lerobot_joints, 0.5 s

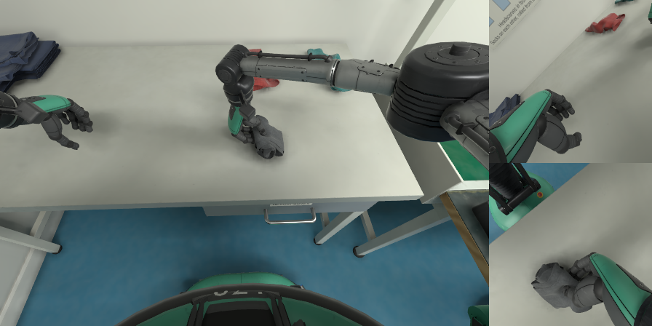R joints 85 12 -99 68 79 -81 -41, 516 -71 828, 11 -70 -71, -11 70 -71, 7, tips 16 40 124, 22 62 124, 4 60 126, -13 57 122, -28 58 109. L joints 94 89 -103 115 68 -42 25, 468 362 905, 0 0 -100, -98 18 0, 36, tips 15 -21 124, 21 -72 125, 4 -73 125, -12 -73 122, -28 -75 109. Torso joints 267. Base. Head -3 52. Camera 117 -4 1307, 54 -3 -84, -5 -100 1
{"right_j1.pos": 84.7, "right_j2.pos": 12.4, "right_j3.pos": -99.2, "right_j4.pos": 67.9, "right_j5.pos": 78.6, "right_j6.pos": -81.4, "right_j7.pos": -41.0, "right_grip.pos": 7, "right_thumb_x.pos": 16.2, "right_thumb_y.pos": 39.6, "right_thumb_z.pos": 123.5, "right_index_x.pos": 21.7, "right_index_y.pos": 62.3, "right_index_z.pos": 124.4, "right_middle_x.pos": 4.3, "right_middle_y.pos": 60.1, "right_middle_z.pos": 125.7, "right_ring_x.pos": -12.5, "right_ring_y.pos": 56.7, "right_ring_z.pos": 122.0, "right_little_x.pos": -27.6, "right_little_y.pos": 57.8, "right_little_z.pos": 109.0, "left_j1.pos": 94.0, "left_j2.pos": 89.5, "left_j3.pos": -103.2, "left_j4.pos": 115.5, "left_j5.pos": 68.5, "left_j6.pos": -41.5, "left_j7.pos": 24.5, "left_grip.pos": 38, "left_thumb_x.pos": 14.9, "left_thumb_y.pos": -21.2, "left_thumb_z.pos": 124.3, "left_index_x.pos": 20.9, "left_index_y.pos": -72.3, "left_index_z.pos": 125.4, "left_middle_x.pos": 4.2, "left_middle_y.pos": -72.7, "left_middle_z.pos": 125.0, "left_ring_x.pos": -12.2, "left_ring_y.pos": -72.9, "left_ring_z.pos": 121.7, "left_little_x.pos": -27.7, "left_little_y.pos": -74.9, "left_little_z.pos": 108.9, "t1.pos": 267.0, "forward.pos": 0.0, "left.pos": 0.0, "turn_left.pos": 0.0, "pan.pos": -2.9, "tilt.pos": 51.6}

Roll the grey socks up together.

{"right_j1.pos": 83.8, "right_j2.pos": 11.8, "right_j3.pos": -99.5, "right_j4.pos": 66.9, "right_j5.pos": 78.0, "right_j6.pos": -80.7, "right_j7.pos": -41.3, "right_grip.pos": 0, "right_thumb_x.pos": 18.8, "right_thumb_y.pos": 67.6, "right_thumb_z.pos": 109.3, "right_index_x.pos": 20.6, "right_index_y.pos": 48.3, "right_index_z.pos": 119.7, "right_middle_x.pos": 4.7, "right_middle_y.pos": 50.3, "right_middle_z.pos": 121.2, "right_ring_x.pos": -12.4, "right_ring_y.pos": 56.9, "right_ring_z.pos": 121.7, "right_little_x.pos": -27.5, "right_little_y.pos": 57.8, "right_little_z.pos": 109.0, "left_j1.pos": 94.0, "left_j2.pos": 89.5, "left_j3.pos": -103.2, "left_j4.pos": 115.5, "left_j5.pos": 68.5, "left_j6.pos": -41.5, "left_j7.pos": 24.5, "left_grip.pos": 38, "left_thumb_x.pos": 15.2, "left_thumb_y.pos": -20.6, "left_thumb_z.pos": 124.6, "left_index_x.pos": 20.5, "left_index_y.pos": -72.7, "left_index_z.pos": 125.4, "left_middle_x.pos": 4.4, "left_middle_y.pos": -72.1, "left_middle_z.pos": 125.0, "left_ring_x.pos": -12.0, "left_ring_y.pos": -72.7, "left_ring_z.pos": 121.7, "left_little_x.pos": -27.7, "left_little_y.pos": -75.0, "left_little_z.pos": 108.9, "t1.pos": 267.0, "forward.pos": -0.1, "left.pos": 0.2, "turn_left.pos": 0.0, "pan.pos": -3.0, "tilt.pos": 51.6}
